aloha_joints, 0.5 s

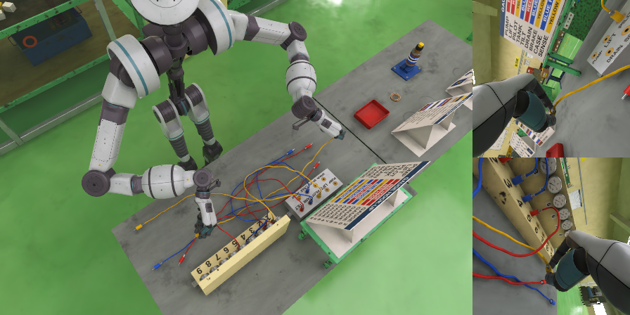R joints 31 46 -51 120 -14 -99 46, 570 -326 91, 7 -63 -77, 97 -13 20, 1, tips 21 44 152, 25 75 154, 9 56 78. L joints 22 61 -31 119 -3 -78 41, 611 481 156, 17 60 -78, -97 -5 -25, 0, tips 18 -46 152, 24 -75 155, 9 -55 79. Torso joints 563. Base. Camera 1021 -468 1580, -38 30 -88, 62 78 0
[0.382, 1.056, -0.537, 2.077, -0.051, -1.363, 0.715, 0.00, 0.018, -0.046, 0.152, 0.024, -0.075, 0.155, 0.009, -0.055, 0.079, 0.548, 0.810, -0.892, 2.093, -0.241, -1.736, 0.807, 0.01, 0.021, 0.044, 0.152, 0.025, 0.075, 0.154, 0.009, 0.056, 0.078, 0.563, 0.000, 0.000, 0.000]

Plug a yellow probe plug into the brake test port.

[0.346, 1.049, -0.387, 2.241, 0.103, -1.406, 0.915, 0.00, 0.025, -0.067, 0.145, 0.028, -0.053, 0.147, 0.009, -0.056, 0.078, 0.480, 0.793, -0.727, 2.192, -0.168, -1.798, 1.056, 0.00, 0.022, 0.054, 0.150, 0.025, 0.065, 0.152, 0.009, 0.055, 0.079, 0.562, 0.000, 0.000, 0.000]
